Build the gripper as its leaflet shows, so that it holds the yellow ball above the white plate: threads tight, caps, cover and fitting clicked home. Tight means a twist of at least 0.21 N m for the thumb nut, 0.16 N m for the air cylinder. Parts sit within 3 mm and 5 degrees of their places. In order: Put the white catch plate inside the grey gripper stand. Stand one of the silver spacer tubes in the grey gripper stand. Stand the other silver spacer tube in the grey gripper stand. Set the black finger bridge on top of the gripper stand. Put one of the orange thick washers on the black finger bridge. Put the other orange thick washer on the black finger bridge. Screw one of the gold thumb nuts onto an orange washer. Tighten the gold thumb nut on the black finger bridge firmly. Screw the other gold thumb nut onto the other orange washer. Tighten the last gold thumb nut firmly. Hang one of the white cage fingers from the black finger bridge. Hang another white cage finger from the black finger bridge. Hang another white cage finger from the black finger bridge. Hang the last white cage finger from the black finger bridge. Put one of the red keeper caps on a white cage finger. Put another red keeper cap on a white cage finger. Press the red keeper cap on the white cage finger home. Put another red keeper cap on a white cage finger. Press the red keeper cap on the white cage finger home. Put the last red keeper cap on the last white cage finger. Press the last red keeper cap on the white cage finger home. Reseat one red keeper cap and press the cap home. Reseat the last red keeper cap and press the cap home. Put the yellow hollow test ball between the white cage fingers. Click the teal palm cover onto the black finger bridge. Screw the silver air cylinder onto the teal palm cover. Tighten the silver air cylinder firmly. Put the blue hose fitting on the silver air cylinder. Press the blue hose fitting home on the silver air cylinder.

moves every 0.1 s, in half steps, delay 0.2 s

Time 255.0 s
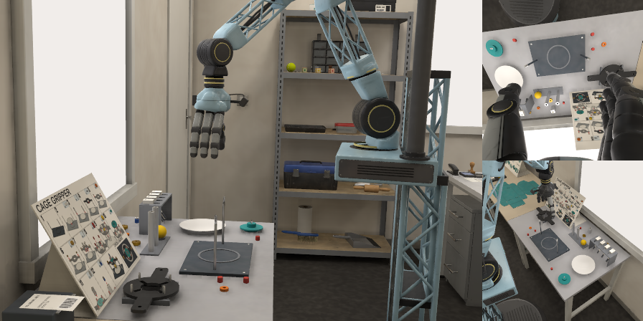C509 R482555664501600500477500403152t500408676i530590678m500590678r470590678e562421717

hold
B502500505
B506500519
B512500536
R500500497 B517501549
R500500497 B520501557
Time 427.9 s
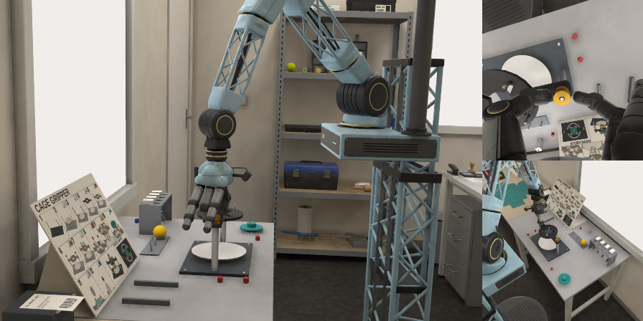C509 R486605637501600500486501401035t500469657i530625657m500528660r470625657e526432670

R502500499500386500500
R502500499500388500500
R500500500500400500500
R502500499500416500500
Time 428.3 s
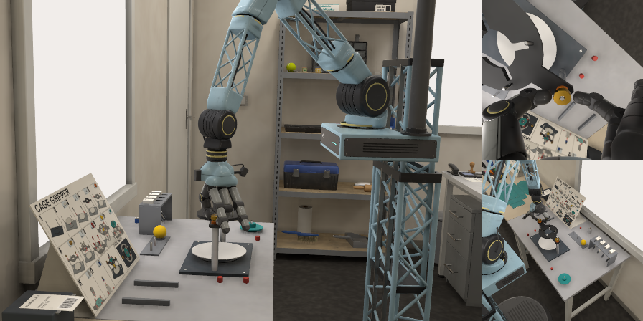C509 R486605637500600501566501425035t500469657i530625657m500528660r470625657e520433679

R502500499500450500500
hold
hold
R501500502500502500500t500501500m500499500
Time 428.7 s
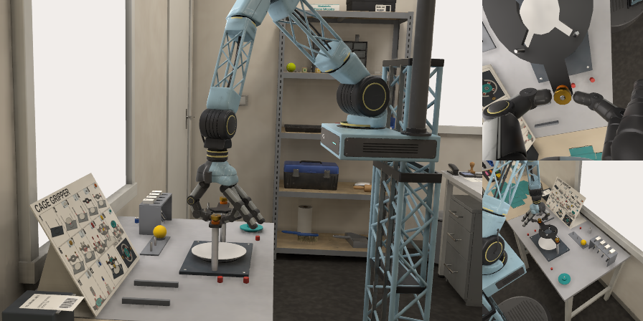C509 R486605637500600501594501467035t500469657i530625657m500528660r470625657e517434683

Rt500505500m500495500
R500502500t500508500m500492500
Rt500501500m500499500
Rt500504498i500496504m500492496r500496504
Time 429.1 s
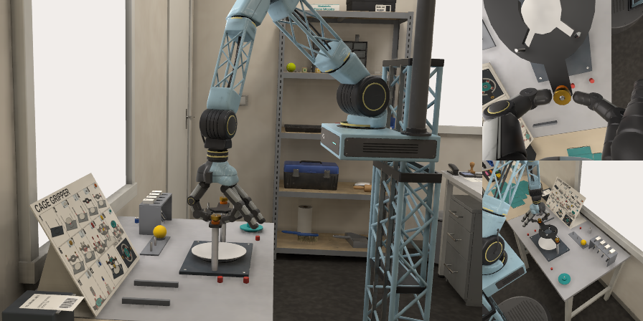C509 R486605637500600501594501466030t500472658i530625657m500526660r470625657e517434683

Rt500509495i500493506m500483491r500493506
Rt500515492i500493506m500476486r500493506
Rt500514493i500492506m500478488r500492506
Rt500516493i500492506m500476488r500492506
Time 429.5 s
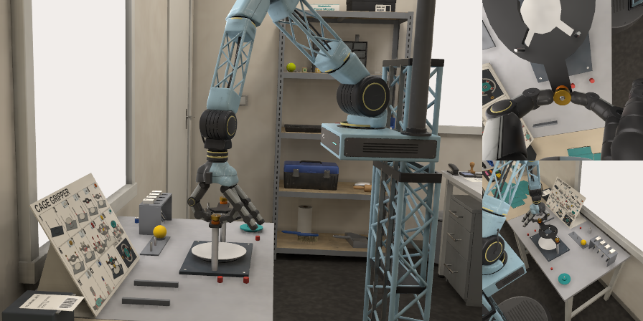C509 R486605637500600501594501466023t500475657i530620661m500521658r470620661e517434683

Ri500492506r500492506
Ri500492505r500492505
Ri500492505m500476487r500492505
Ri500493504r500492505
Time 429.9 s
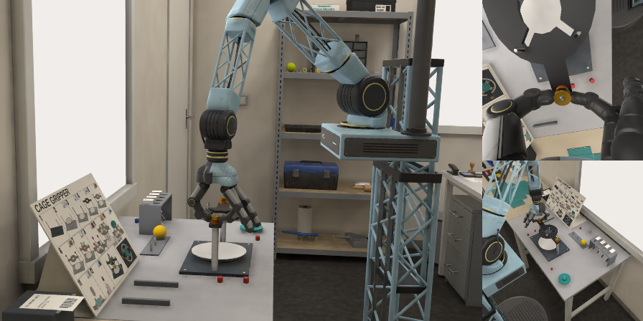C509 R486605637500600501594500466022t500476657i530611668m500521659r470611668e517434683

Ri500492504r500492505
hold
Ri500508495r500507495
Ri500515490r500515490
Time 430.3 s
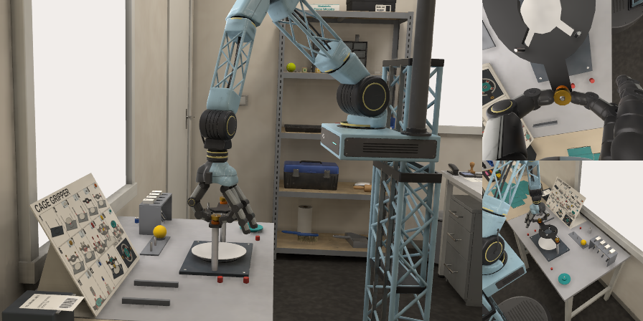C509 R486605637500600501594500466022t500476657i530601673m500521659r470601674e517434683

Ri500515490r500515490
Ri500515489r500515489
Rr500513490
Ri500508494r500510492
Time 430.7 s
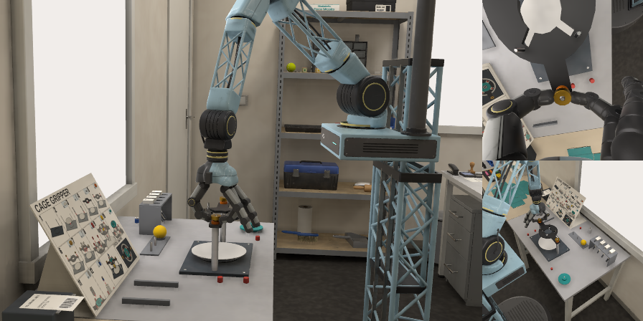C509 R486605637500600501594500466022t500476657i530615664m500521659r470615665e517434683

Ri500505496
hold
hold
hold
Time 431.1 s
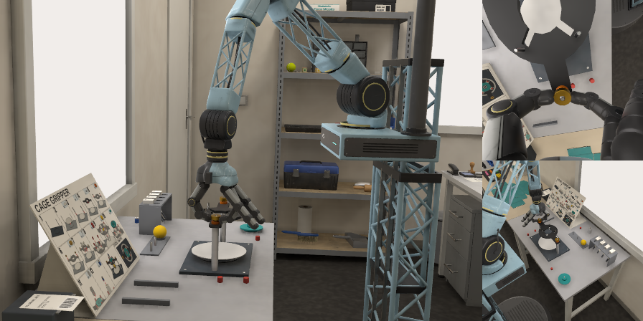C509 R486605637500600501594500466022t500476657i530626656m500521659r470626656e517434683

R500498500500532500500
R498498501500568500500
R498498501500594500500
R498498501500608500500e533492454
R498498501500614500500
